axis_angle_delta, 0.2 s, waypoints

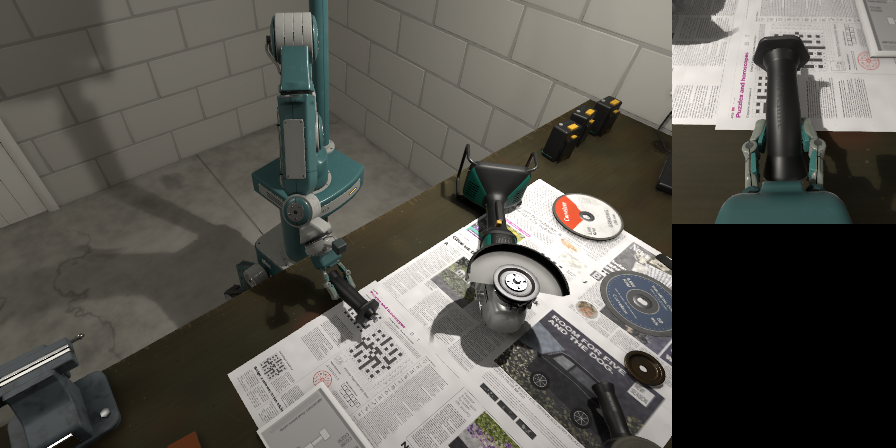R 449 -286 40, 74 -13 -66, -12 -99 5, 34. Base. Camera 803 -683 816, -47 50 -73, 72 69 1

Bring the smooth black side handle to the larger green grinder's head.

position: 1.9 2.0 1.7; rotation: -0.65 -0.04 0.76 8.4; gripper: 2.4
base: 0.0 0.0 0.0
